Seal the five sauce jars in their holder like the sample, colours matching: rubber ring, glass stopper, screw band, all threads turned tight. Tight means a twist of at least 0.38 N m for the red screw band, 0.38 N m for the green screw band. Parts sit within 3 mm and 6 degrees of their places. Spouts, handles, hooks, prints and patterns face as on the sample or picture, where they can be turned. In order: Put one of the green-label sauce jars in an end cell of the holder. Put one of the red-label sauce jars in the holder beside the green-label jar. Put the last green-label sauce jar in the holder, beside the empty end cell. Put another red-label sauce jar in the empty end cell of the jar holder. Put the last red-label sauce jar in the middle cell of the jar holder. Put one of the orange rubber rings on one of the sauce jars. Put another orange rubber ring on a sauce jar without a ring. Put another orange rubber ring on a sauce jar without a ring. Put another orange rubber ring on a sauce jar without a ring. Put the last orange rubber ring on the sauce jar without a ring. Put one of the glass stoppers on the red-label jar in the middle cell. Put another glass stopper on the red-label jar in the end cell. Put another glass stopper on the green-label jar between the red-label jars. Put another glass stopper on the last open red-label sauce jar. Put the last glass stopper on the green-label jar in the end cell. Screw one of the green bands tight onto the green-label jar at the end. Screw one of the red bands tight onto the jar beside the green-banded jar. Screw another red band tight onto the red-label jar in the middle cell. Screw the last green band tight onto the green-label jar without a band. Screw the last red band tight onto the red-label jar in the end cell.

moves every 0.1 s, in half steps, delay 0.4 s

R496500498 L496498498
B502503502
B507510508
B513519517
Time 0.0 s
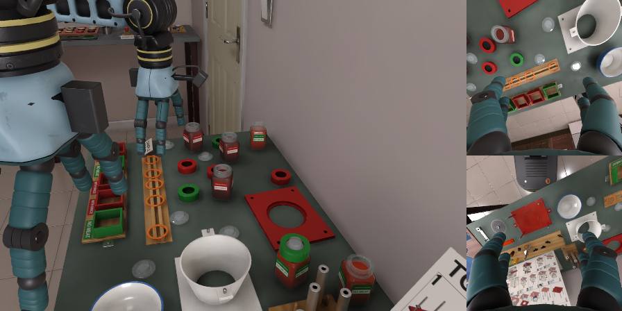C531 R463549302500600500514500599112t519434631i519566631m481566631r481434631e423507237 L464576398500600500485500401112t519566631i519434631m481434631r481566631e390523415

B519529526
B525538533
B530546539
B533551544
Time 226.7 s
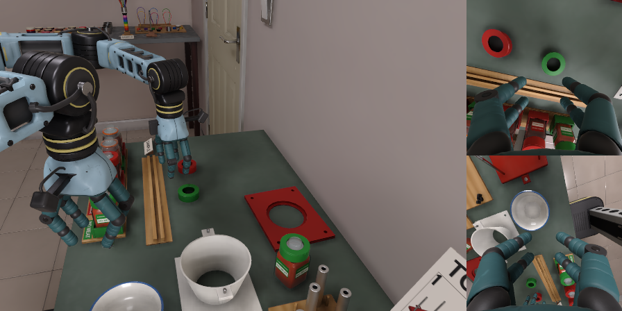C531 R448588343500600500400500507035t519474631i519525631m481525631r481475631e410540276 L466614426499600500561501420052t518534631i519466631m481466631r481534631e408557473

hold
hold
hold
L497500501
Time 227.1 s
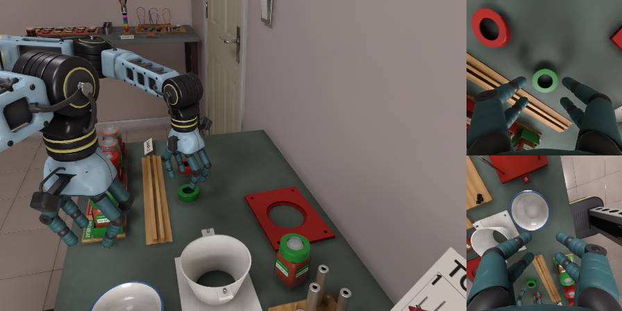C531 R448588343500600501400500507035t519474631i519525631m481525631r481475631e410540276 L472620425500600500581500441052t518534631i519466631m481466631r481534631e409559469

hold
hold
hold
hold
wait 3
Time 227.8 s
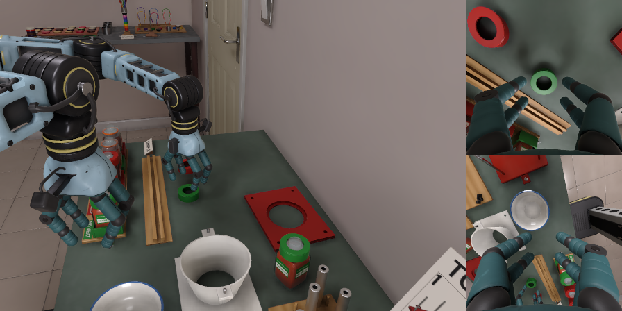C531 R448588343500600501400500507035t519474631i519525631m481525631r481475631e410540276 L472621425500600500581500442052t518534631i519466631m481466631r481534631e409559469

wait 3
L497516501
L496534498
L496550498
L497552501
L497542501
L497530501500500500500
hold
hold
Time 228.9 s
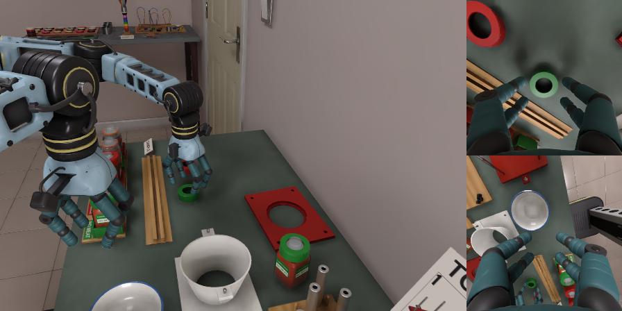C531 R448588343500600501400500507035t519474631i519525631m481525631r481475631e410540276 L472626425500600500581500442052t518534631i519466631m481466631r481534631e409562468

hold
hold
hold
hold
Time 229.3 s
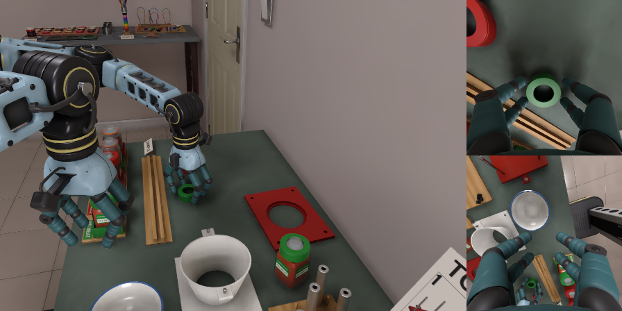C531 R448588343500600501400500507035t519474631i519525631m481525631r481475631e410540276 L472631425500600500581500442052t518534631i519466631m481466631r481534631e409564467

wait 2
Lt500496500i500503500m500504500r500496500
Lt500488500i500512500m500512500r500488500
Lt500488500m500512500r500488500
Lt500499500i500503500m500503500r500497500
Lt500493498i500512497m500512497r500489497
Lt500485495i500524492m500525491r500477492
L497498501t500484494i500525491m500526490r500476491
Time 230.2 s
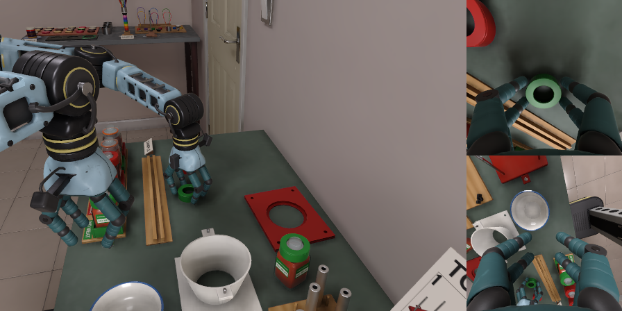C531 R448588343500600501400500507035t519474631i519525631m481525631r481475631e410540276 L472631425500600500581500442040t518527631i519471631m481472631r481528631e409564467

L496482503500492500500t500487496i500520493m500521493r500480493
L496462503500480500500
L490430506500448500500
L481400511498414499500
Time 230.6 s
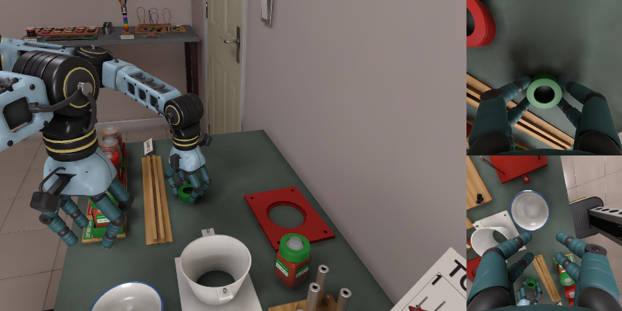C531 R448588343500600501400500507035t519474631i519525631m481525631r481475631e410540276 L472631425500600500581500442036t519526630i519474631m481474631r481526631e409564467

L462386519498386499500t499486496i500522493m500523492r500479493
L441386529500372500500t499484495i500525491m500526490r500476491
L417404541499364502500t499482494i500528489m500529488r500473489e460460585
L398426552499362502500t500481493i500529488m500530487r500471488e449468593
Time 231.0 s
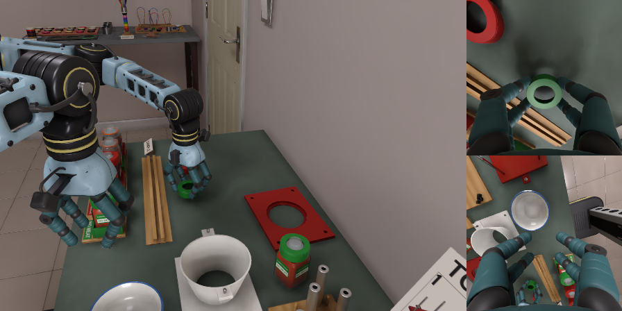C531 R448588343500600501400500507035t519474631i519525631m481525631r481475631e410540276 L471624425500600500589500454036t519526630i519474630m481474631r481526630e408560470

L384448558499360502500t500481494e434478601
L376466561499362502500
L372476564499362502500
L370480563498362504500
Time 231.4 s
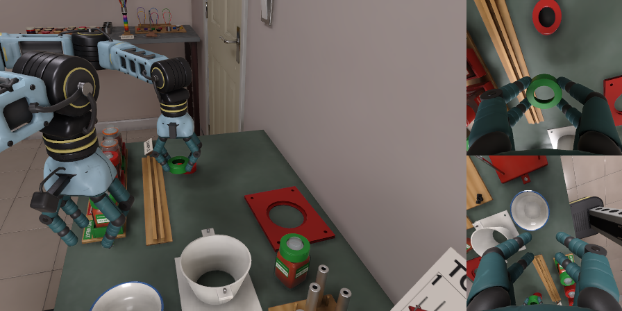C531 R448588343500600501400500507035t519474631i519525631m481525631r481475631e410540276 L463608429501600500598499519035t519526630i519474630m481474631r481525630e403554482

L370484563498360504500
L370486563498362504500
L377492559500370504500
L388496554500384504500
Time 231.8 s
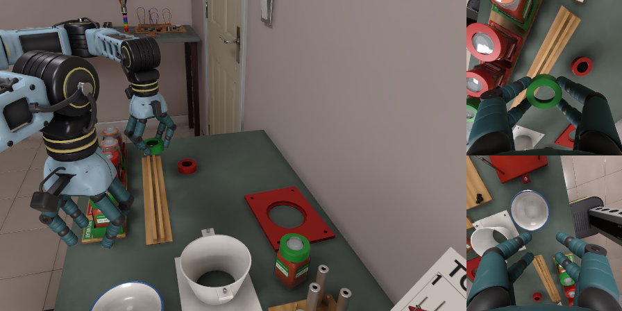C531 R448588343500600501400500507035t519474631i519525631m481525631r481475631e410540276 L445602439502600500560499580035t519525630i519474630m481474631r481525630e391552498

L412504541500414504500
L437512529499448502500
L461512516499474502500
Lt499483495i501527490m501528489r501473490
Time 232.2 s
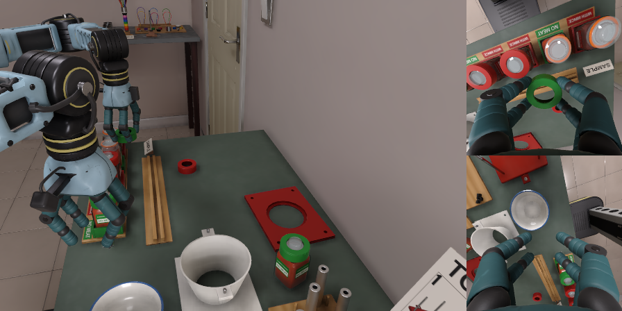C531 R448588343500600501400500507035t519474631i519525631m481525631r481475631e410540276 L426600448501600500493500600035t519525630i519474630m481474631r481525630e375552509

Lt499488497i501520494m501521493r501481494
Li501520494m501521493r501481494
L497500501i501520494m501521493r501481494
L497500501i501520494m501521493r501480494
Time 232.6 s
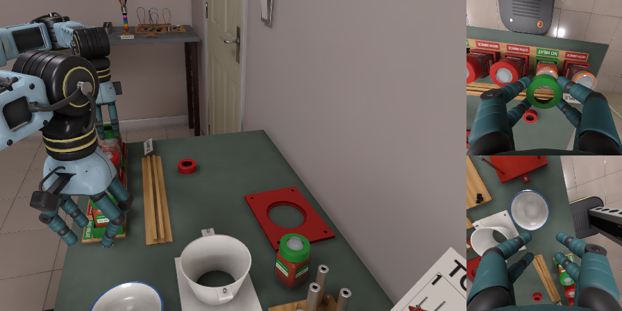C531 R448588343500600501400500507035t519474631i519525631m481525631r481475631e410540276 L416602453501600500464501593035t519525630i519474630m481474631r481525630e367553512

hold
L497506501
L497516501502500501500
L499522502
L500524500
L500522500
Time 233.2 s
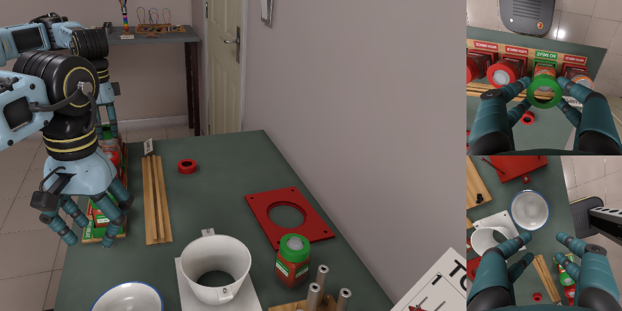C531 R448588343500600501400500507035t519474631i519525631m481525631r481475631e410540276 L415602453500600500463500593036t519526630i519474630m481474631r481526631e367553512

L497518501
L497514501e496498503
L497510501i501520494m501521493r501480494
L497508501i501520494m501521493r501480494
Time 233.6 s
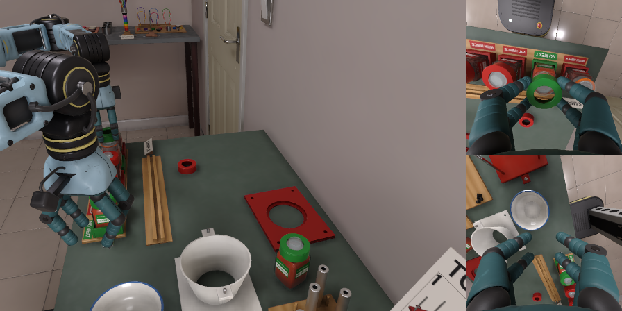C531 R448588343500600501400500507035t519474631i519525631m481525631r481475631e410540276 L416605453500600500463500593036t519526630i519474630m481474631r481526631e367554512

L497506501i501520494m501521493r501480494
L497506501i501520494m501521493r501480494
L498504499i501520494m501521493r501480494
L498504499i501520494m501521493r501480494
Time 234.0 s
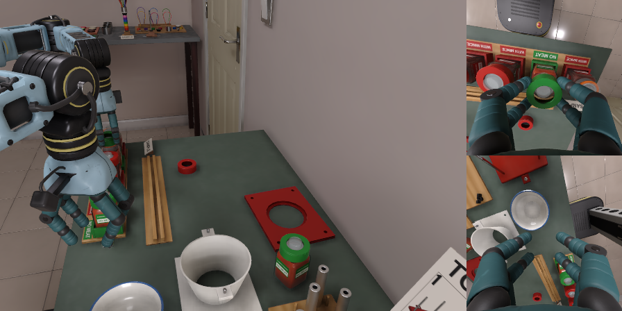C531 R448588343500600501400500507035t519474631i519525631m481525631r481475631e410540276 L416608454500600500463500593036t519526630i519474630m481474631r481526631e367554512

L499504497i501520494m501521493r501480494
Li501520494m501521493r501480494
L498504499i501520494m501521493r501480494
L498504499i501520494m501521493r501480494
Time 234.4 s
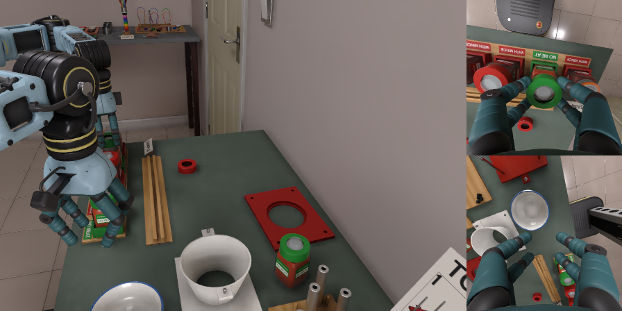C531 R448588343500600501400500507035t519474631i519525631m481525631r481475631e410540276 L415609454500600500463499593036t519526630i519474630m481474631r481526631e367554512

L498506499i502520494m502521493r502480494
Li502520494m502521493r502480494
Li502520494m502521493r502480494
Li502520494m502521493r502481494
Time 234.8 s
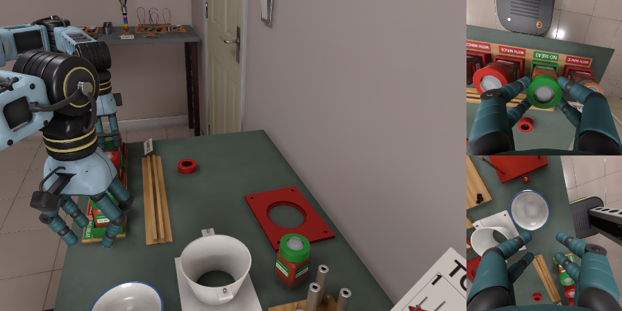C531 R448588343500600501400500507035t519474631i519525631m481525631r481475631e410540276 L416609453500600500463499593036t519526630i519474630m481474631r481526631e367554512

Li502520494m502521493r502481494
Li502520493m502521493r502481493
Li502520493m502521493r502481493
Li502520493m502521493r502481494
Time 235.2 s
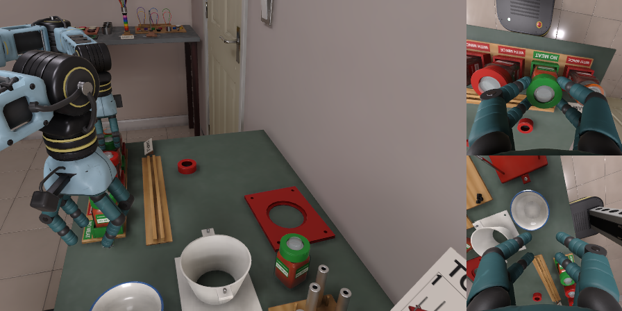C531 R448588343500600501400500507035t519474631i519525631m481525631r481475631e410540276 L416610453500600500463499593036t519526630i519474630m481475631r481525631e367555512

Li502521493m502521493r502481494
Li502521493m502521493r502481494
Li502521493m502521493r502481494
Li502521493m502521493r502481494
Li502521493m502521493r502481494
Li502521493m502520493r502481494
Li502521493m502520493r502481494
Li502521493m502520493r502481494
Li502521493m502520493r502481494
L498500499500518500500i502521493m502520493r502481494
L498500499500560500500i502521493m502520493r502481494
L498502499500602500500i502521493m502520493r502481494
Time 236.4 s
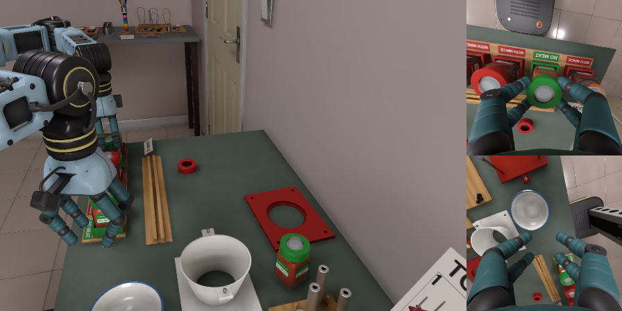C531 R448588343500600501400500507035t519474631i519525631m481525631r481475631e410540276 L416610453500600500463500593036t519526630i519474630m481475631r481525630e367555512

L498502499500634500500t499487496i502522492m502522492r502480493
L498500499500648500500t499484496i502525491m502525491r502477492
L497500501500652500500t499482495i502528489m502528489r502473490
L497502501500654500500t499481494i502530488m502529488r502472489
L497504501500656500500i502530488m502529488r502472489
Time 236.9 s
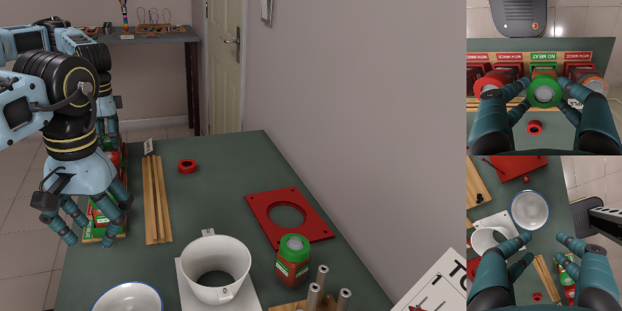C531 R448588343500600501400500507035t519474631i519525631m481525631r481475631e410540276 L416610453500600500494500600036t519526630i519474630m481475630r481525630e367555512

L497504501500656500500i502530488m502529488r502472489
L497504501500656500500i502530488m502529488r502472489
L499504502500656500500t499479493i500532487m500532487r500469487
L498502504500656500500
